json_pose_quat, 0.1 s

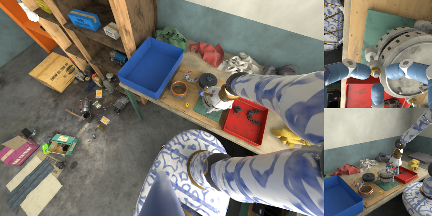R 351 74 144, 20 0 -98, 93 -32 19, 23, tips 0 -20 132, 17 10 133, -17 10 133. Base. Camera -8 179 711, 35 19 -92, 48 -88 0
{"arm": {"position": [0.351, 0.074, 0.144], "rotation": [0.058, 0.809, 0.579, 0.079], "gripper": 0.023, "thumb": [0.000, -0.020, 0.132], "index": [0.017, 0.010, 0.133], "middle": [-0.017, 0.010, 0.133]}, "base": [0.000, 0.000, 0.000]}

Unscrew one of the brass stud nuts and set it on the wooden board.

{"arm": {"position": [0.348, 0.074, 0.142], "rotation": [0.036, 0.925, 0.365, 0.094]}}
